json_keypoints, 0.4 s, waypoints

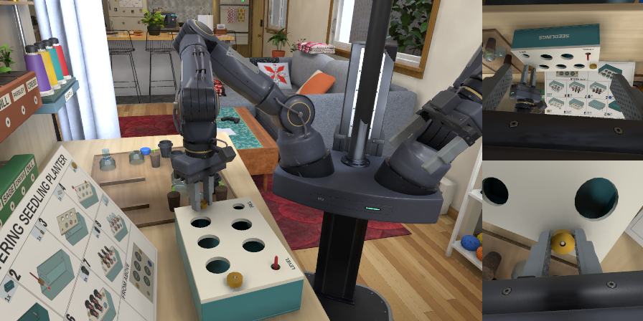R 442 -317 959, 0 0 -100, 92 -38 0, 25. L 386 87 1123, 28 -62 -74, 91 40 0, 110. Base. Camera 1045 -21 1364, -86 -29 -41, -33 94 2
{"right": {"points": [441.1, -317.7, 1079.3, 420.7, -308.7, 959.2, 462.6, -325.9, 959.3]}, "left": {"points": [353.3, 161.2, 1211.3, 445.8, 113.1, 1123.2, 326.8, 60.6, 1123.0]}, "base": [0.0, 0.0, 0.000]}

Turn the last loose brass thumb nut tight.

{"right": {"points": [440.7, -317.4, 1079.4, 418.2, -302.7, 959.2, 465.4, -331.7, 959.6]}, "left": {"points": [353.5, 161.1, 1211.3, 446.0, 113.0, 1123.2, 327.0, 60.5, 1123.0]}}
